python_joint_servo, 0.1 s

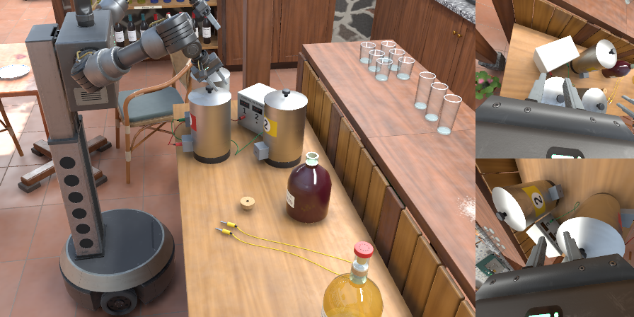R joints 123 29 -109 128 -67 -11 92, 515 -154 362, 52 14 -84, -84 -7 -54, 35. L joints 126 43 -99 117 -69 0 -14, 557 218 465, 58 -24 -78, -10 -97 22, 34. Torso joints 761. Base. Camera 287 -1861 1180, 14 82 -56, 99 -17 0
right.servo_j([2.144, 0.511, -1.895, 2.236, -1.165, -0.188, 1.601])
right.gripper.move(0.035)
left.servo_j([2.208, 0.753, -1.731, 2.050, -1.202, 0.003, -0.237])
left.gripper.move(0.034)
torso.move(0.761)
base.move(0.000, 0.000, 0.000)

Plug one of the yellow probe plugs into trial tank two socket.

right.servo_j([2.145, 0.516, -1.895, 2.238, -1.165, -0.188, 1.597])
left.servo_j([2.209, 0.750, -1.730, 2.052, -1.204, 0.004, -0.233])
base.move(0.047, -0.001, -0.039)
